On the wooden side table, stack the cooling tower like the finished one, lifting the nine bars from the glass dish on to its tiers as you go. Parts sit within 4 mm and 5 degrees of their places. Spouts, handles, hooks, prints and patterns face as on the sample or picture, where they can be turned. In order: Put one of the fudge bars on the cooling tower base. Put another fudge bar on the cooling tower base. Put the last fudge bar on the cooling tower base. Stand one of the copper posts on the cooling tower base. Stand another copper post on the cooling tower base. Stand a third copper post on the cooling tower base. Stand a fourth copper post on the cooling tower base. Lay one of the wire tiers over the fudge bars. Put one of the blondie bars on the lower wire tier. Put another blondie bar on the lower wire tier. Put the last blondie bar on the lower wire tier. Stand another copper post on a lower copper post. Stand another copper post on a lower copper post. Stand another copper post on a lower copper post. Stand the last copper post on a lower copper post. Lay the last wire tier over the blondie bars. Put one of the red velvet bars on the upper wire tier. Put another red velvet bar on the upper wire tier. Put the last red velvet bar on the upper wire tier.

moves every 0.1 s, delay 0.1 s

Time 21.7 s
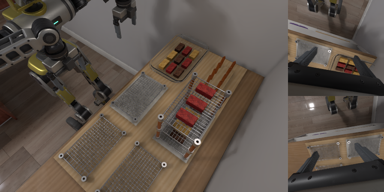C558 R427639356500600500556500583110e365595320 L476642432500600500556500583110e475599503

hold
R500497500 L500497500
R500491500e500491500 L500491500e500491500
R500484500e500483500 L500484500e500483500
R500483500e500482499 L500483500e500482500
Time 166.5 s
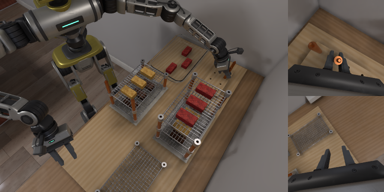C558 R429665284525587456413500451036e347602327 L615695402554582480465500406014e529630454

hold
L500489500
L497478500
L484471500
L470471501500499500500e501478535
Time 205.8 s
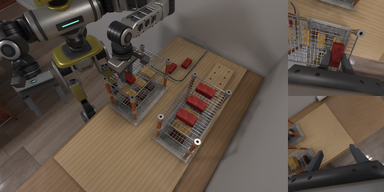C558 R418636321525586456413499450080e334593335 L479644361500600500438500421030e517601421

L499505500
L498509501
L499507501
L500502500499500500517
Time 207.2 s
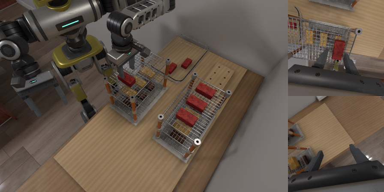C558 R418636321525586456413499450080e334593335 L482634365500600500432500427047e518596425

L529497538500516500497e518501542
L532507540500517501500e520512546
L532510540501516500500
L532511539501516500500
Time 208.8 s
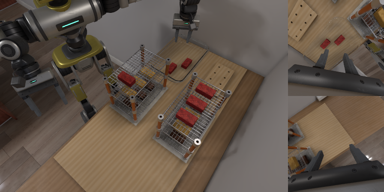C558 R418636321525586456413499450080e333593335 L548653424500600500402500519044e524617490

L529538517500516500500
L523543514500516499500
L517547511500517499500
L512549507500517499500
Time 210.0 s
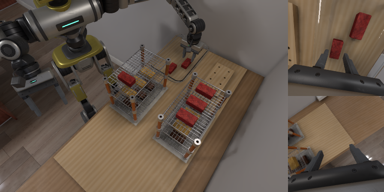C558 R418636321525586456413499450080e334593335 L561692432500600500421500562044e523621492

hold
L500507500
L500514500499501501500
L500517500
L500516499500500500500
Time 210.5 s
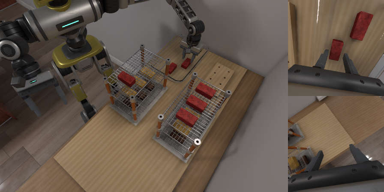C558 R418636321525586456413499450080e334593335 L561696432499600500422500562044e524622491

L500514500
L501512500
L500507500
L500502500
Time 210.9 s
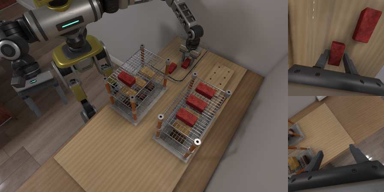C558 R418636321525586456413499450080e334593335 L561702432500600500422500562044e524623489

L500500500
L500500500500500500497
L500500500500500500496
hold
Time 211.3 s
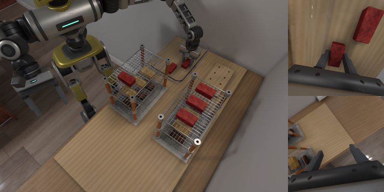C558 R418636321525586456413499450080e334593335 L561702432500600500422500562040e524623489

L500500500500500500497
hold
L500500500500500500497
hold
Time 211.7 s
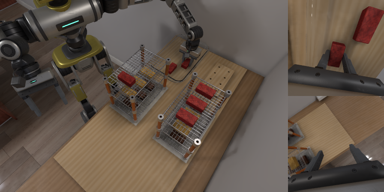C558 R418636321525586456413499450080e334593335 L561702432500600500422500562035e524623489

hold
hold
L500500500500500500497
L500500500500500500496
hold
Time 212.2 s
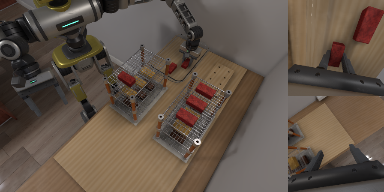C558 R418636321525586456413499450080e334593335 L561702432500600500422500562032e524623489

hold
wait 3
L500488500
L500474500500499500500
L500460499500494500500
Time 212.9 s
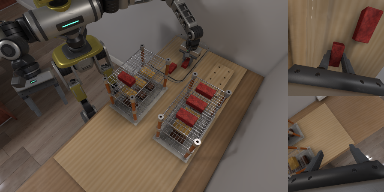C558 R418636321525586456413499450080e334593335 L561698432500600500421500562031e524622491

L499451499500489500500
L497448498500486500500
L496448497500483500500
L494449495500482500500
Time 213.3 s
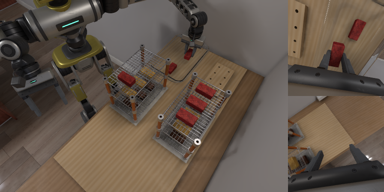C558 R418636321525586456413499450080e334593335 L560677431500600499412500547031e522619493

L491450493501482501500
L487451489501482501500
L484454485500482500500
L478460481500482500500
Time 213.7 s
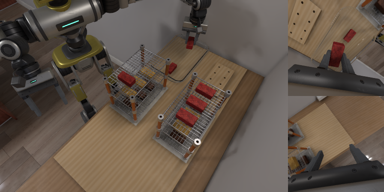C558 R418636321525586456413499450080e334593335 L555655427500600500402500520031e524617489

L471467476500482500500e506491482
L466478471500482500500
L462488469500482500500
L460493468501482501500
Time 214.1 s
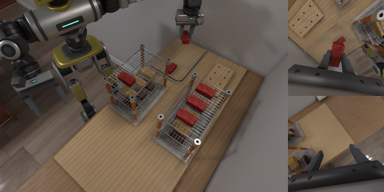C558 R418636321525586456413499450080e334593335 L542642416501600500400501493031e527614480

L460495467500482501500
L460495466500482500500
L459495467500482500500e504489467
L460495467500482501500e501482466
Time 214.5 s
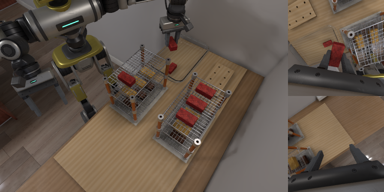C558 R418636321525586455413499450080e334593335 L526640404501600500405501470031e529612470

L460494467500481501500e499481465
L460494467500481500500e496479464
L460496467500482500500e493479462
L460500467499482500500
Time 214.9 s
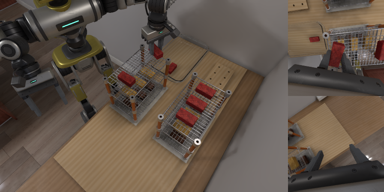C558 R418636321525586456413499450080e334593335 L505637387500600501419501442031e528601450

L463505469499482500500
L474515478500485501500
L485521487500489501500
L494514495499494500500
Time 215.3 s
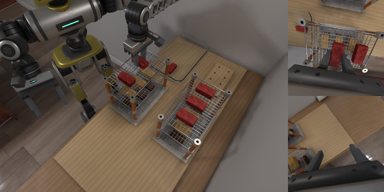C558 R418636321525586456413499450080e334593335 L491641376500600501435501424031e525601437

L499505499
hold
hold
L500502501
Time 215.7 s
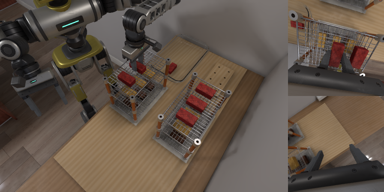C558 R418636321525586456413499450080e334593335 L490644375500600500438500422031e525601437

L499505501500500501500
L499507500
L500506500
hold
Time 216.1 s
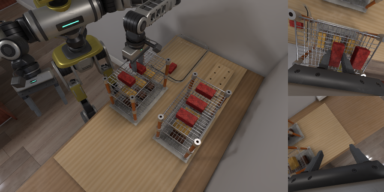C558 R418636321525586456413499450080e334593335 L490646375499600500438500422031e525602438

L500501500500500500516
hold
L500500500
hold
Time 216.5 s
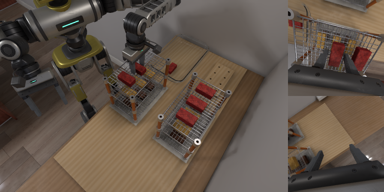C558 R418636321525586456413499450080e334593335 L490647375499600500438500422047e525603438

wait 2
L500488500
L501475501500501500500
L506468507500506500500
L514468514500511500500
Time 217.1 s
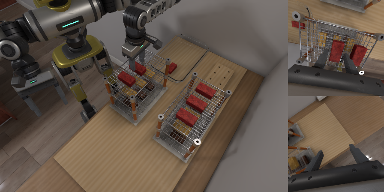C558 R418636321525586456413499450080e334593335 L491638377499600500435500424047e525599439

L522481522500515500500e505496525
L527497528500517500497e506498535
L529507530500518500500e506504538
L528511530500518500500
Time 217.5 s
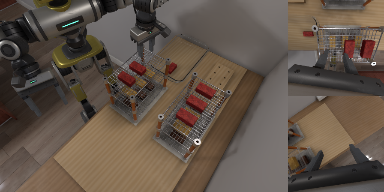C558 R418636321525586456413499450080e333593335 L502634388499600500418499443044e527599453

L528512529501517500500
L529512529501518499500
L529512529500518499500
L528512530500518500500
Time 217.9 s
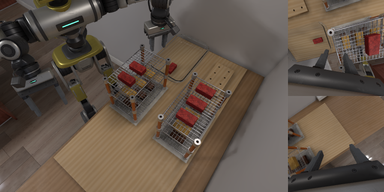C558 R418636321525586456413499450080e333593335 L514639399500600500407500464044e529604464

L528511529500518500500
L528513528500518500500
L526518527500518500500
L523524524500518500500
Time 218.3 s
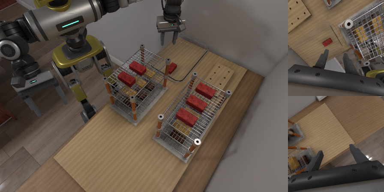C558 R418636321525586456413499450080e333593335 L528646413499600500400499494044e527613482

L518531519500518499500
L514536514500518499500
L511539511500518500500
L508540508500518500500
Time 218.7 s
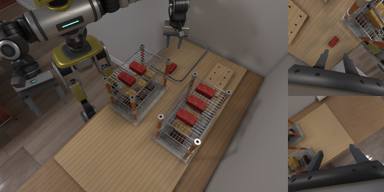C558 R418636321525586456413499450080e333593335 L535661420500600500402500521044e524617491

L506541506500518500500
L504542504500517500500
L503542503500517500500
L502540502500517500500
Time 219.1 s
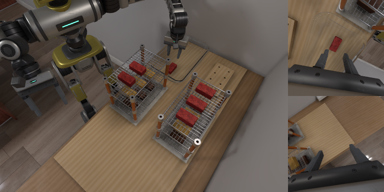C558 R418636321525586456413499450080e334593335 L537680422500600501412499547044e523619493

L501534501499515499500
L500527500499512499500
L500515500500506500500
L500504500
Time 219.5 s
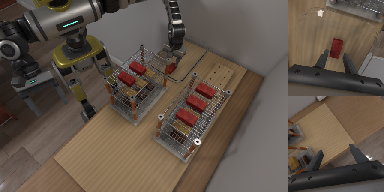C558 R418636321525586456413499450080e334593335 L537692423500600500421500562044e523621491

hold
hold
L500507500
L500514499
L500516499
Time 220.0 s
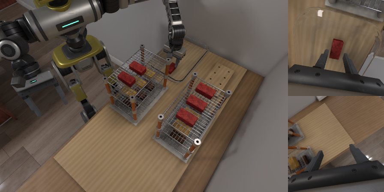C558 R418636321525586456413499450080e334593335 L537694423500600500421500562044e524621491

L500516500
L500515500499500500500e503499497
L500512501
L500506500
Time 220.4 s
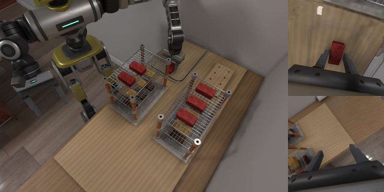C558 R418636321525586456413499450080e334593335 L537700423500600500421500562044e524622489

hold
hold
L500500500500500500497
hold
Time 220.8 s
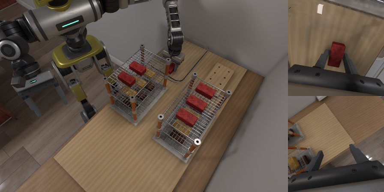C558 R418636321525586456413499450080e334593335 L537702423500600500421500561044e524621489

L500500500500500500497
hold
L500500500500500500497
hold
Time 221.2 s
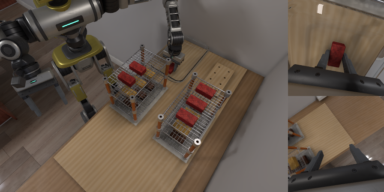C558 R418636321525586456413499450080e333593335 L537702423500600500421500561038e524621489

L500500500500500500497
hold
hold
hold
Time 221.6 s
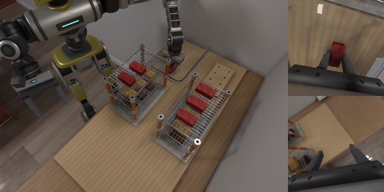C558 R418636321525586456413499450080e334593335 L537702423500600500421500561033e524621489

hold
L500500500500500500497
L500500500500500500496
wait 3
L500488500
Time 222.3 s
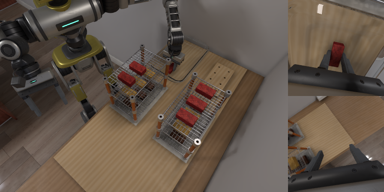C558 R418636321525586456413499450080e334593335 L537702423500600500421500561030e524621489

L500475500
L500465500500494500500
L500459499500488500500
L500459499500485500500
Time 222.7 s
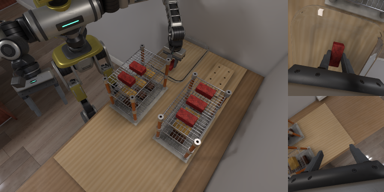C558 R418636321525586456413499450080e334593335 L537690422500600500417500556030e523620492

L499461499501483500500
L498462498501482500500
L498463497500482500500
L497463497500483500500
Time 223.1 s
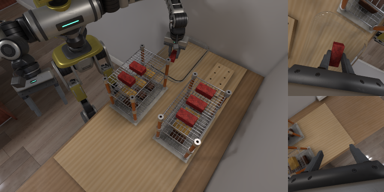C558 R418636321525586456413499450080e334593335 L536672422501600500406500533030e523618493

L496463497500483500500
L495463495500482500500
L494464494500482501500
L492465492500482501500
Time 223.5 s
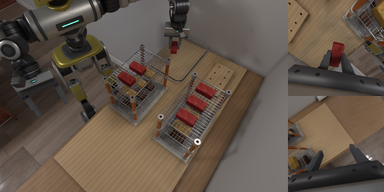C558 R418636321525586456413499450080e334593335 L534656420501600500400501506030e524616489

L489467489501482500500e505487485
L483474484501483500500
L479481479500483500500
L476489476500482500500
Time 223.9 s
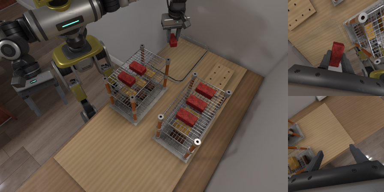C558 R418636321525586456413499450080e334593335 L528643414500600500402500479030e527611481

L474492475500482500500
L473493474500482500500
L473493474500482500500
L473493474500482500500
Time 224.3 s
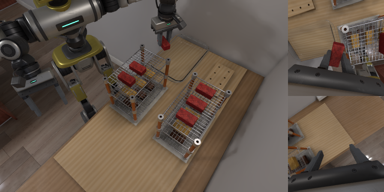C558 R418636321525586455413499450080e334593335 L518639405500600500410501456030e529607472

L473494474500482500500
L474500475500482500500e499489472
L476507477499483501500e498492476
L484514485499485501500e499498486
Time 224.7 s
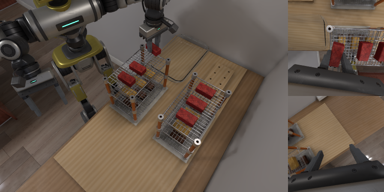C558 R418636321525586456413499450080e334593335 L504638392501600501428501431030e528601456

L494519495500488500500
L499513499500494500500
hold
hold
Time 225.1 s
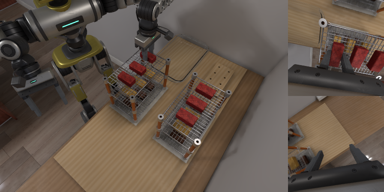C558 R418636321525586456413499450080e334593335 L501644389500600501438500422030e529602455

hold
L500503500
L500506500
L500507501
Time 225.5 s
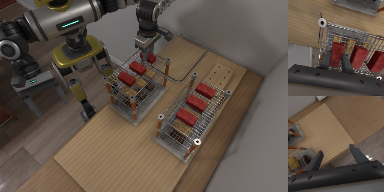C558 R418636321525586456413499450080e334593335 L501645389500600500438500422030e529603455

L500506501499500500500
hold
L500501500500499500518
hold
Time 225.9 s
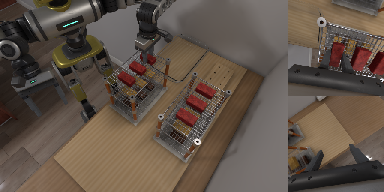C558 R418636321525586456413499450080e334593335 L501647390500600500438500421038e529604455

L500500500500500500500
hold
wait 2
L500487500
L500474502
